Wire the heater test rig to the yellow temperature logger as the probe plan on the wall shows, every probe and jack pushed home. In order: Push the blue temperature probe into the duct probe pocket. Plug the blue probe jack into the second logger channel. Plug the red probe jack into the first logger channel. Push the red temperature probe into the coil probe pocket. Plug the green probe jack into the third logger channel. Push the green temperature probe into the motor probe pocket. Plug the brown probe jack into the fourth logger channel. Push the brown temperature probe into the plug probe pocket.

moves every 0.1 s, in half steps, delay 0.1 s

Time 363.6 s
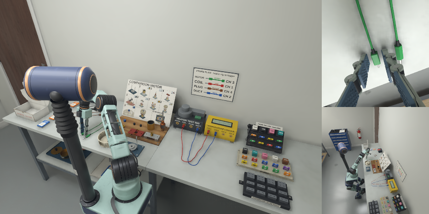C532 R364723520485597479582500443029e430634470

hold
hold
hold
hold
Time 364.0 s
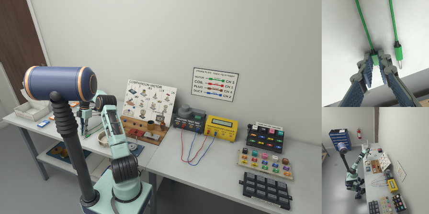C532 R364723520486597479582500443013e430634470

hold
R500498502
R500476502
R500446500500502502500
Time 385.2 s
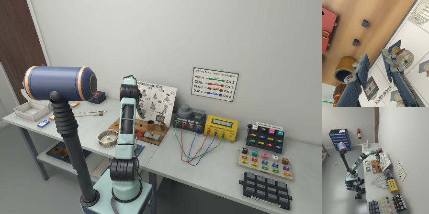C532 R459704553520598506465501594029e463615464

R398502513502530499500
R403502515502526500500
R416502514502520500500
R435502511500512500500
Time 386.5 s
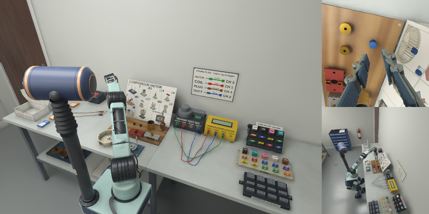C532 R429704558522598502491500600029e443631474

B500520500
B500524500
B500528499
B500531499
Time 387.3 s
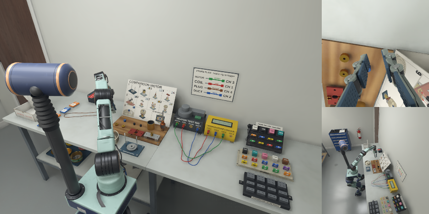C532 R410704565522598502492500600029e421630482

B501536500
B500536499
B500534499
B500533500
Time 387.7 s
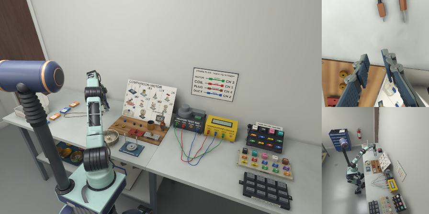C532 R394704573522598502492500600029e407631488

B500530500
B500527500
B500523500
B500519500
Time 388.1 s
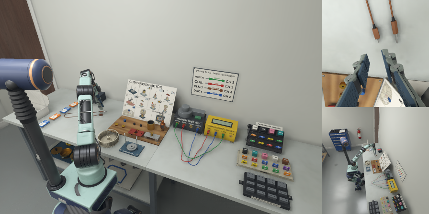C532 R381704578522598502492500600029e394631494

B500515500
B500510500
B500505500
hold
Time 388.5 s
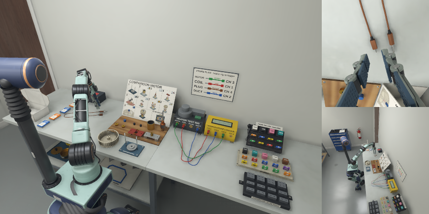C532 R375704580522597502492500600029e388631496

hold
R498520501
R495538505
R494544507
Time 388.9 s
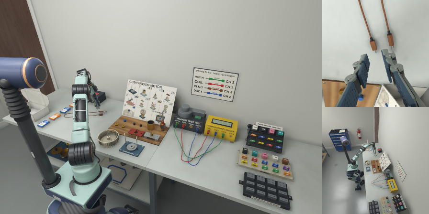C532 R375706580522598502492500600029e387631497

R497536505
R498520501
R498506500
hold
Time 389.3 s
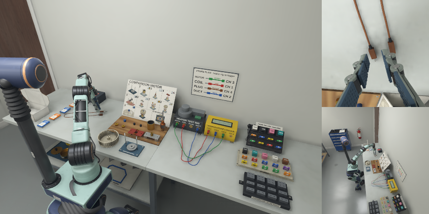C532 R374713582522598501492500600029e387634498

R500500500
R502502499
R512516495500498500500
R519530490
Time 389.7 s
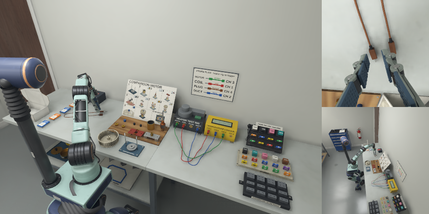C532 R374714581522598502491500600029e387634498

R517534492502498500500
R507534496
R500528498500498502500
R500522500
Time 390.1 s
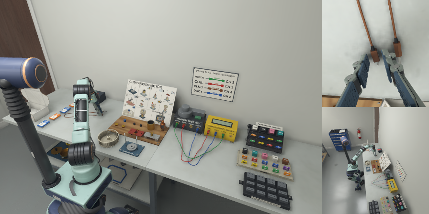C532 R377721580522598503490500599029e389631497

R500510500500500500500
hold
R500506500
hold
R500506500500500500471
hold
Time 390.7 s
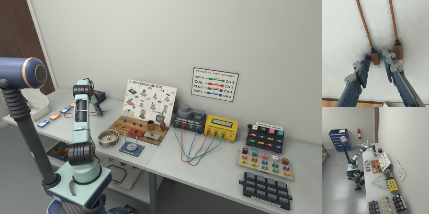C532 R377723580521598503490500599029e389632498

hold
hold
hold
hold
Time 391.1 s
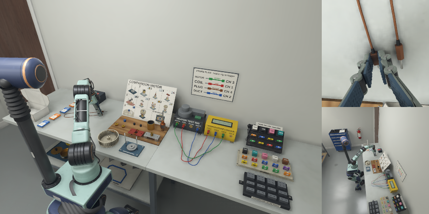C532 R377723579521598502490500599013e389632498

R500500502
R500478502
R500448502
R500412502501496502500
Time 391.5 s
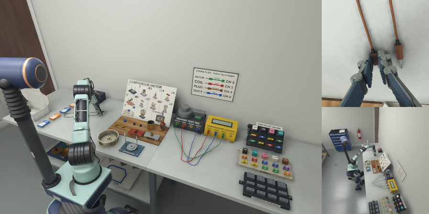C532 R377722580521598502490500599013e389632497

R501390504502490507500
R504376507504486516500
R510372511507484522500
R517374515514480528500
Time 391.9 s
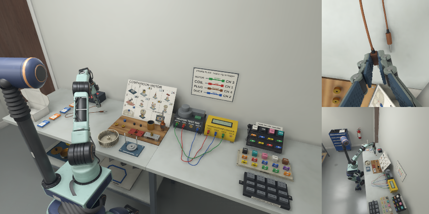C532 R377699581515599506483496599013e392624493

R521372516518478533500
R520372517524478537500
R519372521528478538500
R520374519534480537500e571460454
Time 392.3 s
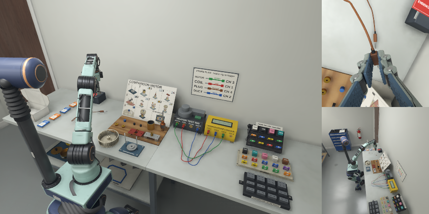C532 R381671584489597520471478593013e405613485

R517376521538484536500
R518376519543486534500
R517378521546490530500
R519376521548494529500
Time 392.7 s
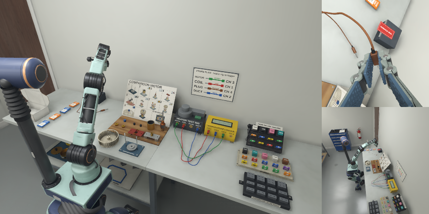C532 R385643588461582542469445578013e418605474

R518378519551496525500
R518380517550498521500
R517380515549502519500
R516380510548502516500
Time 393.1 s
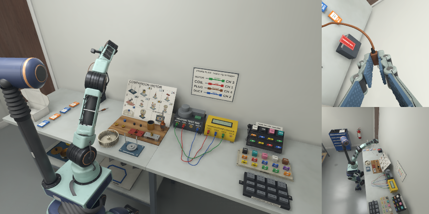C532 R388616593446552566480416550013e426598461

R514376503548504514500
R513376499543504509500
R516376496540504504500
R517374490537502501500
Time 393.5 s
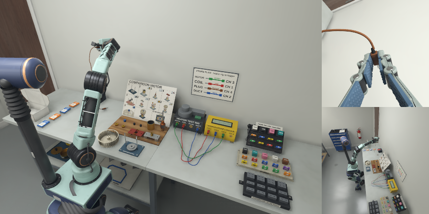C532 R392589594444521580490402519013e428595453

R518376484532502498500e513502497
R520378478528500495500e509504504
R524384469524498494500
R534402449521496491500
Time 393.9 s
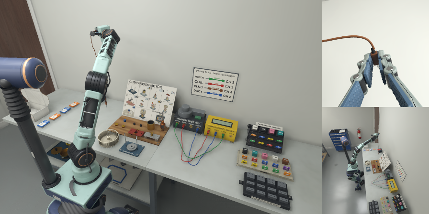C532 R396561590445502584488401494013e430595451

R545426427517494490500
R553454410515490489500
R558478401513488489500
R559494397508484492500
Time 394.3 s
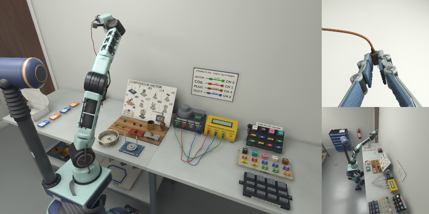C532 R405545575441495581481404480013e431594445

R562500394505480495500
R565504397507476498500
R566506401506474501500
R565504407503474505500
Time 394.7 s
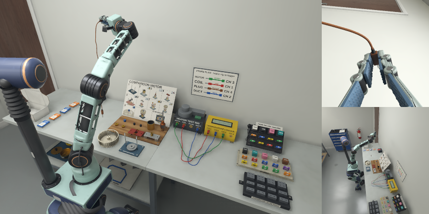C532 R419544553431493572480406471013e434592433

R564504411500474506500
R559504420498476508500
R556506425496480507500
R551504428495484505500
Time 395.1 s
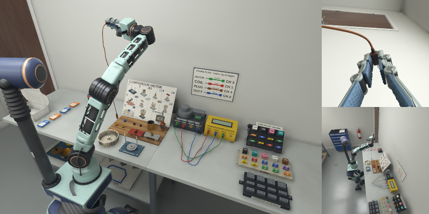C532 R433544534420489559489406468013e444596430

R547502429495488503500
R545504437495492503500
R539504444
R523502467
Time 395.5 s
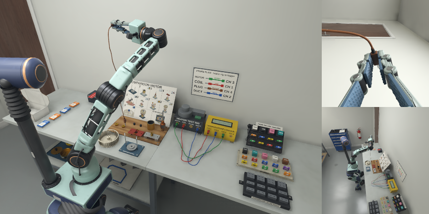C532 R443544518416488553494405470013e451599427

R507500487498498500500
hold
hold
hold
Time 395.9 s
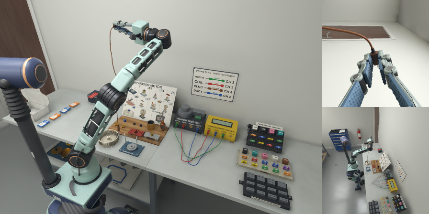C532 R446544514415489552495404471013e452600426

hold
hold
R500500502
hold
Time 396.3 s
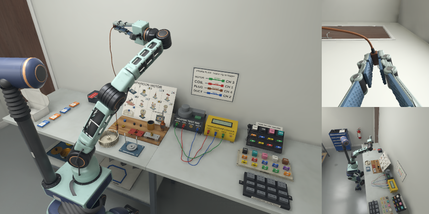C532 R446544514415489552495404471013e452600426

hold
hold
hold
hold
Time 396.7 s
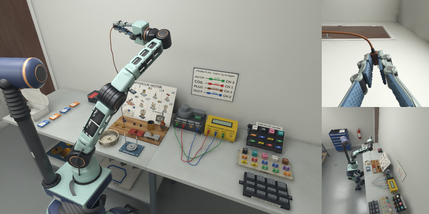C532 R446544514415489552495404471013e452600426

B500498500
B500494500
B500490500
B500486500
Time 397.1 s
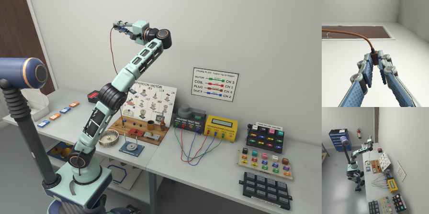C532 R447544514415489552495404471013e453600426

B500482500
B500478500
B501475500
B501473500
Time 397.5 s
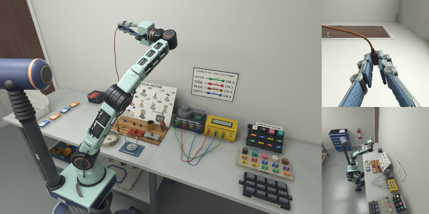C532 R453544511415489552495404471013e460600423

B500471500
R498500500 B500468500
B500466500
B500465500
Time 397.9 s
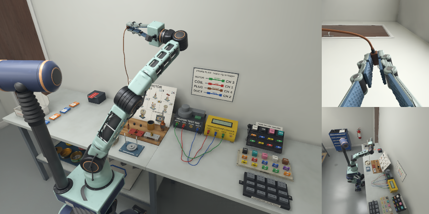C532 R466544506415489552495404471013e472599418

B501464500
B501462500
B500462500
B500462500
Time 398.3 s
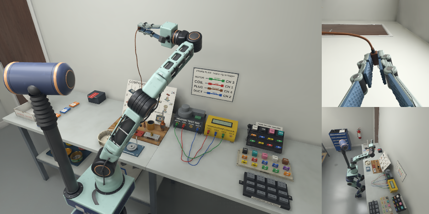C532 R481544500415489552495404471013e487599412

B500463500
B501464500
B501465500
B500467500
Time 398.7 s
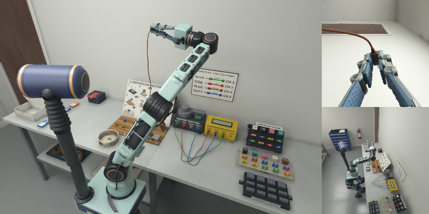C532 R497544494415489552495404471013e503599406

B500468501
B500471501
B501474500
B500477499
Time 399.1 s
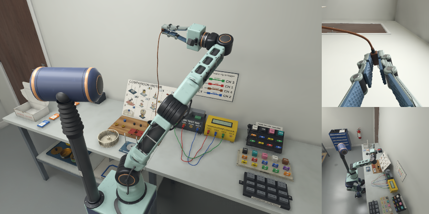C532 R510544489415489552495404471013e516599401

R500500500 B500480500
B500483500
B500487500
B500491500
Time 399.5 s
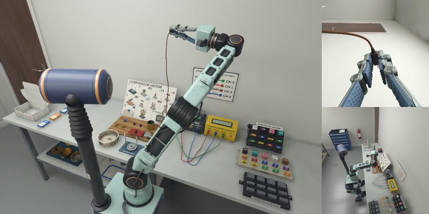C532 R518544485415489552495404471013e524599398

B500495500
hold
hold
hold
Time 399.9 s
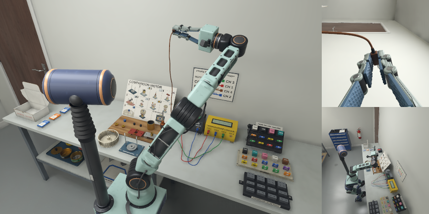C532 R521544485415489552495404471013e527599397

hold
hold
hold
R502520499498500500500
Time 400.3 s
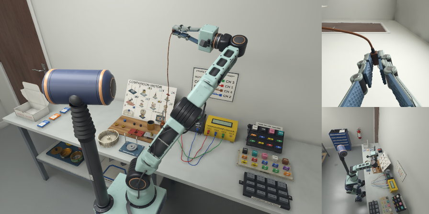C532 R520544485415489552495404471013e526599397

R505540497494498499500
R510556494492498498500
R514570495489500495500
R517584492486502490500
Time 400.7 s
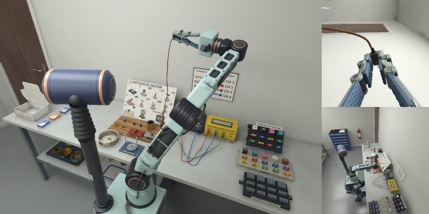C532 R522552484415491552494404474013e525599393

R522594487483504485500
R532600481480508483500
R541596475478512482500
R549588471476516480500
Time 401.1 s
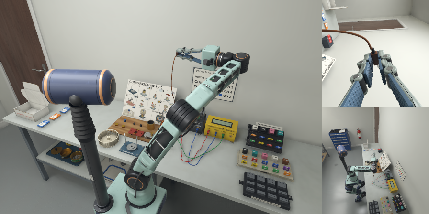C532 R527572481417504555486402486013e522597388

R556582467475518477500
R561578464475520477500
R563572462476520480500
R564568460478522480500
